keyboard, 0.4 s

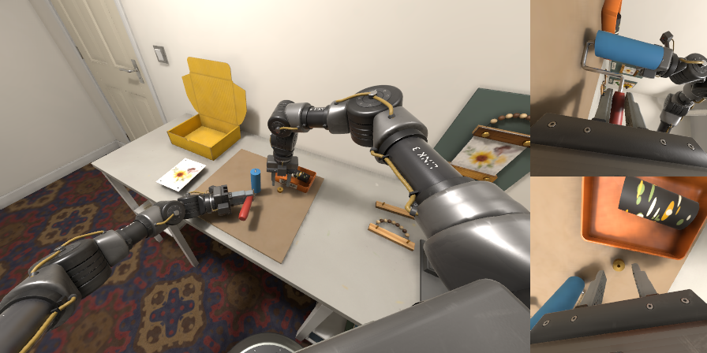R 62 552 536, 0 100 0, 100 0 -9, 46. L -55 534 450, 98 0 22, 0 -100 0, 22. Base. Head -16 44. Camera 1412, 0 69 72, 100 0 0

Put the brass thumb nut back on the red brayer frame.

R> f18 s1 x4 L> x22
